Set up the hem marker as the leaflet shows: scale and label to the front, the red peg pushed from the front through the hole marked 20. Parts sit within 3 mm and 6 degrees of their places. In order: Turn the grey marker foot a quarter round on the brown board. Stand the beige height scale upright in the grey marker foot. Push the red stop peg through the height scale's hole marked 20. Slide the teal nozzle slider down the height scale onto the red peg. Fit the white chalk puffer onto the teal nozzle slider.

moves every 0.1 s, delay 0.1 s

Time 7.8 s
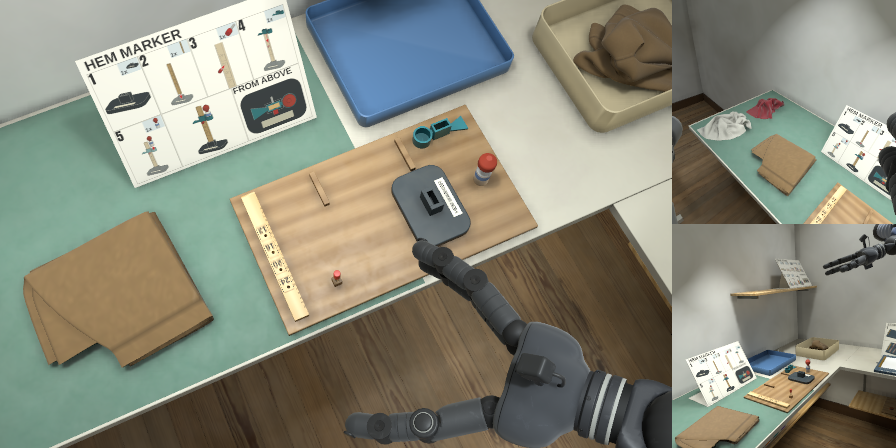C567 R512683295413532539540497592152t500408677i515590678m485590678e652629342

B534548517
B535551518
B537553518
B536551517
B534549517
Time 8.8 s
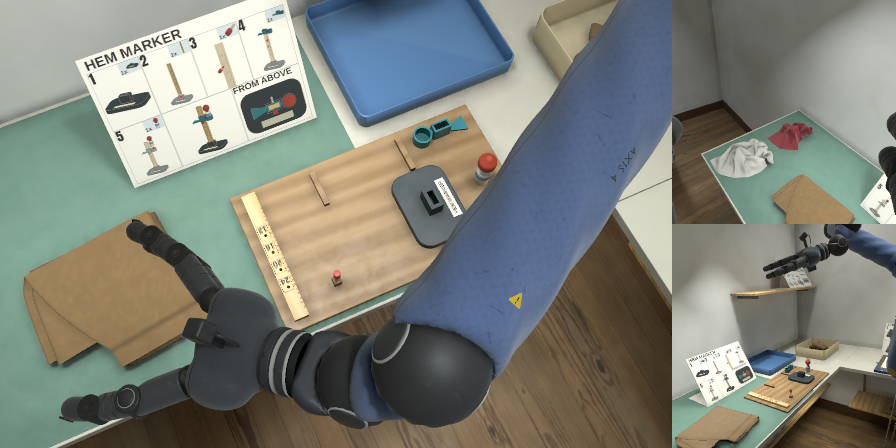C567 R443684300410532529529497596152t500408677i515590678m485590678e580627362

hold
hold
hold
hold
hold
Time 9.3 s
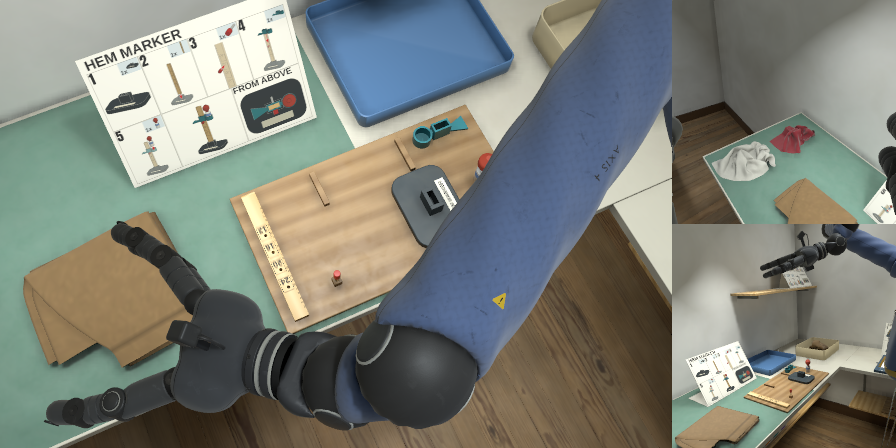C567 R442683299409532528529497596152t500408677i515590678m485590678e576628363

hold
hold
hold
hold
R508511507498502498500t500502500i500498500m500498500
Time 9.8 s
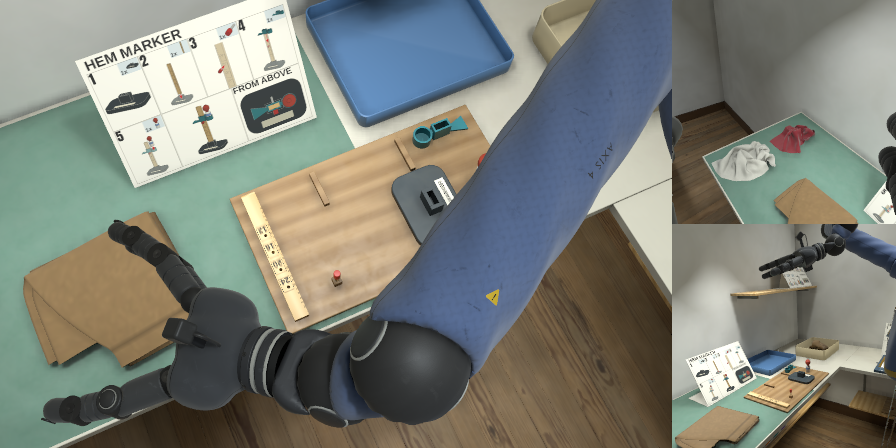C567 R441683300409532528529497596152t500408677i515590678m485590678e576628363

R517525516496504495500t500505500i500495500m500495500
R524534523494505493500
R528539527493506492500t500504500i500496500m500496500
R530541529493506492500t500504500i500496500m500496500
R529541528493506492500i500496500m500496500e529523516
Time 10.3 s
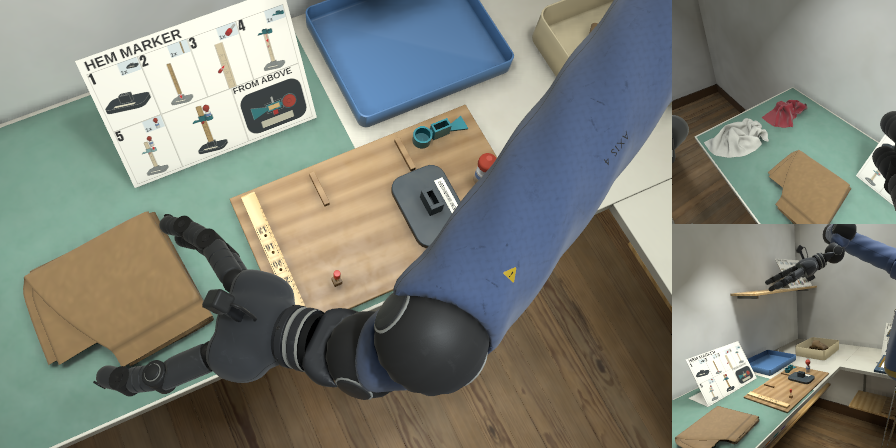C567 R451698310415542531535502594149t500413677i515585678m485585678e584634368

R529541528493507492500t500503500
R529541527493507491500t500502501
R529541528493506491500t500511503i500492502m500492502
R529541529493506491500t500501500i500499500m500499500
R530541530493507491500t500508501i500493501m500493501e535529512
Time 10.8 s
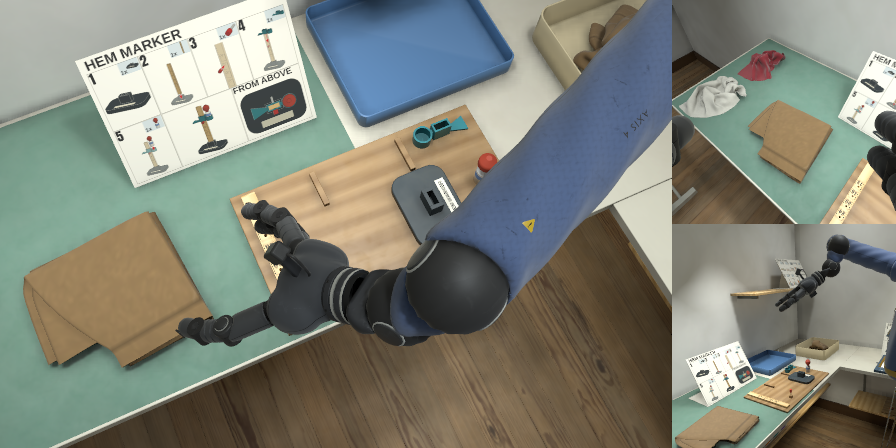C567 R468721327426558534547509588138t500419678i515580679m485580679e600648377

R530541529493507491500t500497498i500501499m500501499e535528510
R529541528493506492500t500496498i500503499m500503499e536530508
R529541529493506492500i500505499m500505499
R529540529493507491500
R530541530493507491500
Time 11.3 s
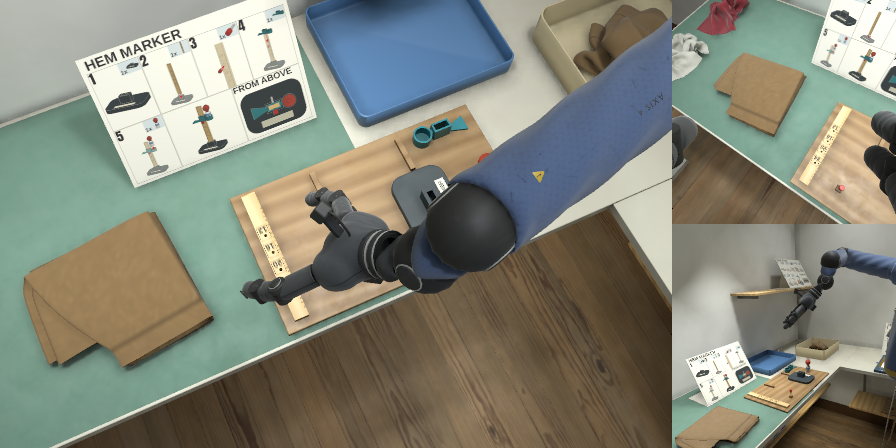C567 R485745344439573532558512580137t500419677i515579679m485579679e619664382

R529541529493506492500
R529541529493506492500
R530541529494507491500e528524500
R530541530494507491500e526522499
R529540530493506492500e526520497
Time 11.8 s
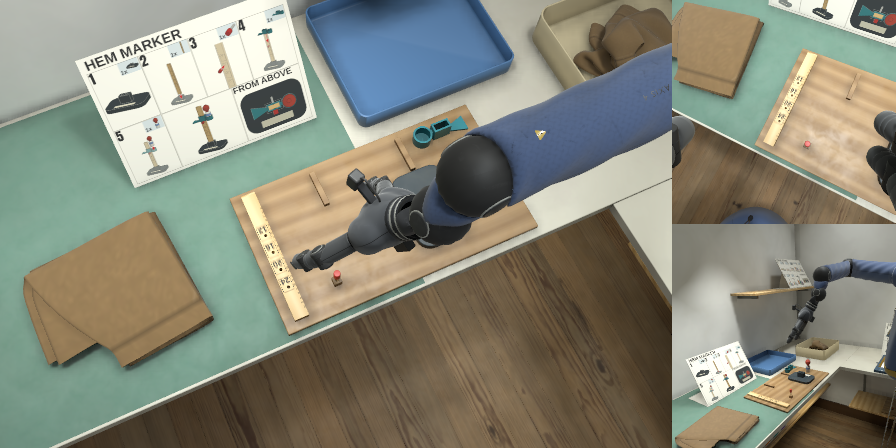C567 R502769361456585528569513571139t500418676i515580678m485580678e635679384

R529541529493506492500
R529541530493507492500
R529541530493507492500
R530541530494507492500
R529541530494506492500
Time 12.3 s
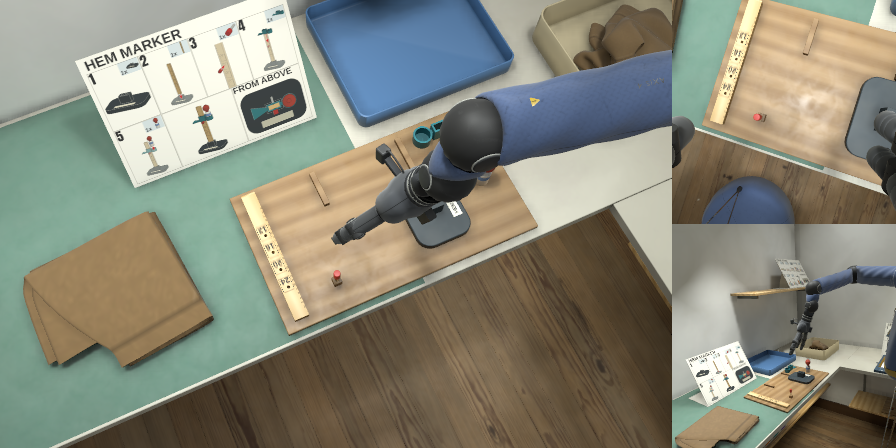C567 R519793378472594520579511560139t500418676i515580678m485580678e646690382

R529541530493506492500e506516499
R530541530493506491500
R529540530494506492500
R529542529494507492500
R528541529494507492500
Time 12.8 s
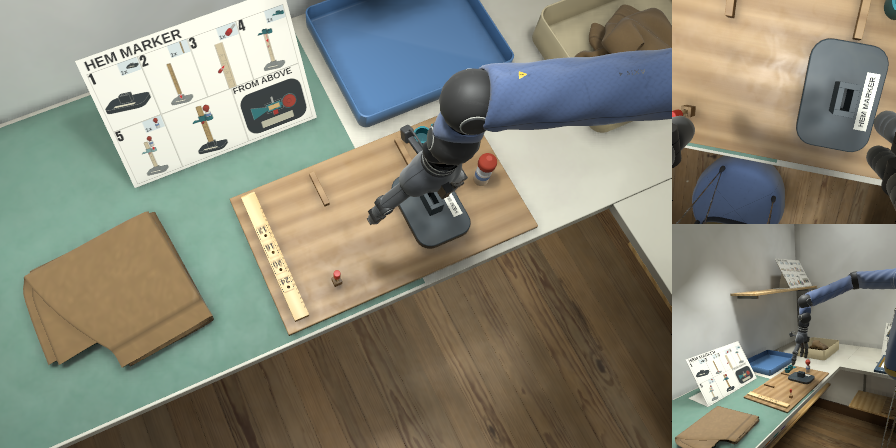C567 R536817396488599509587506550139t500418676i515580678m485580678e648699382

R526540526495506493500
R518536518497504495500
R510532510499502497500
R504523503500501498500e492511501
R501514499
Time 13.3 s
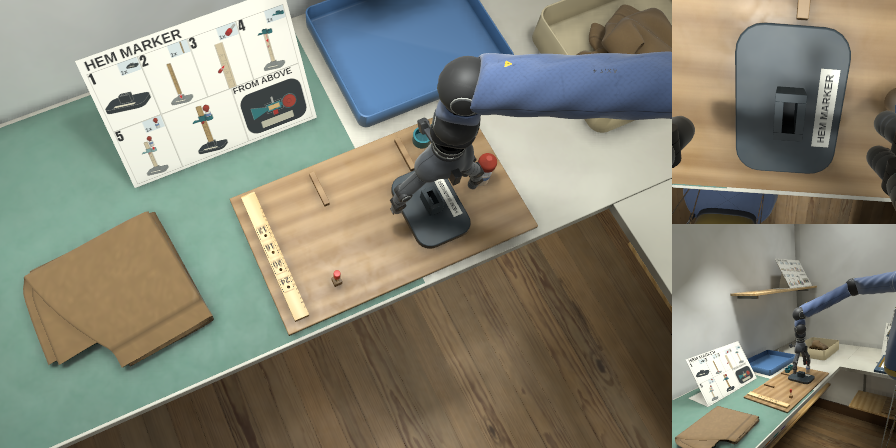C567 R548838408499600500591501541139t500418676i515580678m485580678e645710382

R499505499
hold
hold
hold
R499499498
hold
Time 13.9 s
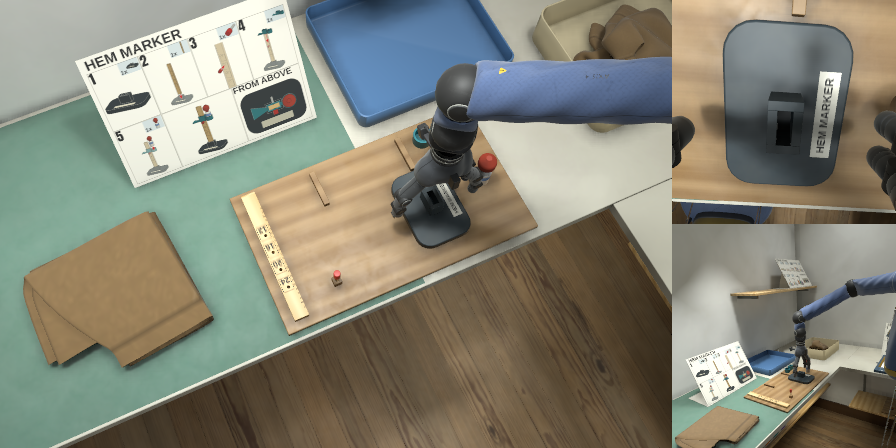C567 R549843408500600500591500541139t500418676i515580678m485580678e643711383

R498498497
R498497497
hold
hold
R500499499t500501500
R500503499t500505501i500499500m500499500
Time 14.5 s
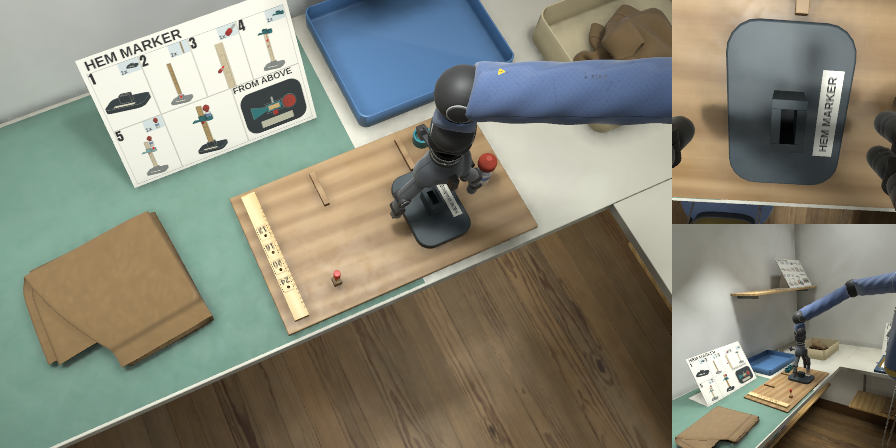C567 R548842408500600500591500541139t500418676i515580678m485580678e643711383

R500509500t500511502i500495501m500495501
R500515501t500502501i500499500m500499500
R500519501t500508502i500493502m500493502
R500518500500500500500t500515502i500488502m500488502
R500515500t500519501i500485502m500485502
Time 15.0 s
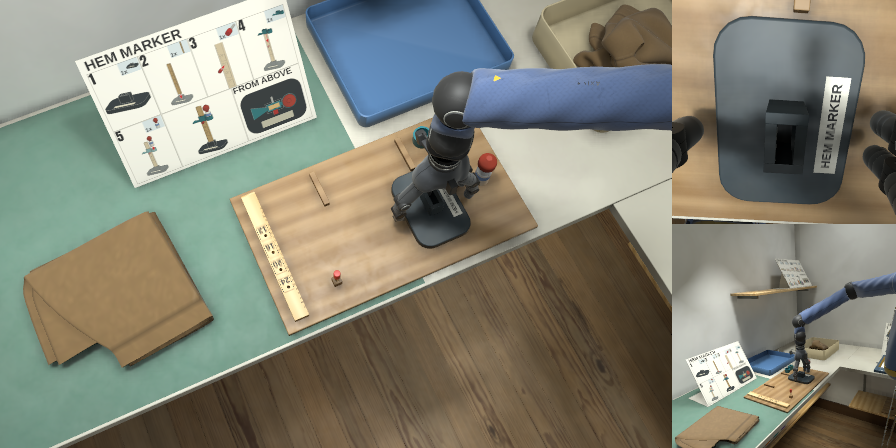C567 R549850409500600500591500541126t500426678i515576679m485576679e642715383

R500510499t500492498i500504498m500504498
R501507499500500500500t500487497
Rt500487497i500509497m500509497
R499500500t500494499i500504499m500504499
Rt500500499
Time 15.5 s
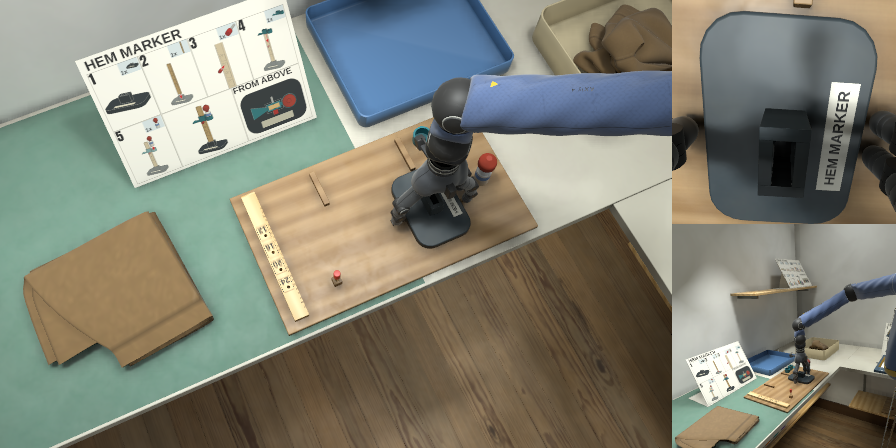C567 R549855409500600499591500541135t500420676i515577678m485577678e640718382

R499498498t500502500
Rt500502500i500499500m500499500
hold
R500498499
hold
R500498499
hold
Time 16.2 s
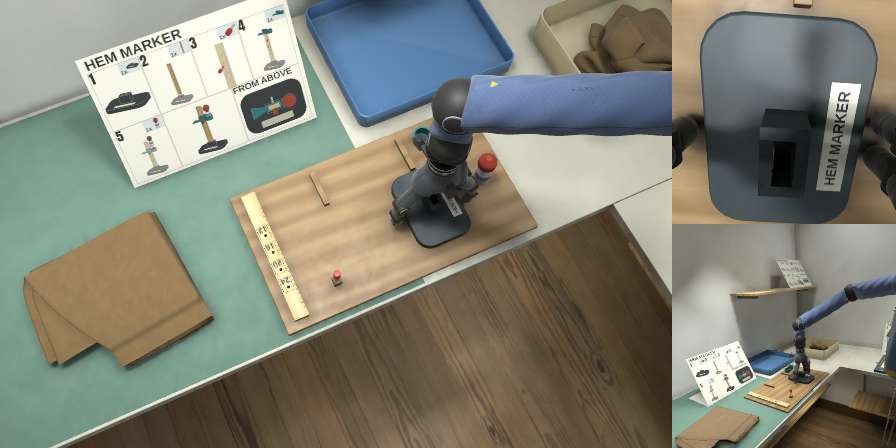C567 R549855409500600499591500541133t500421676i515577678m485577678e641718382

R500498499
hold
Rt500508500i500491500m500491500
Rt500512500i500487500m500487500
Ri500487500m500487500
Ri500494500m500494500
Rt500501502i500496501m500496501
Rt500513503i500487501m500487501
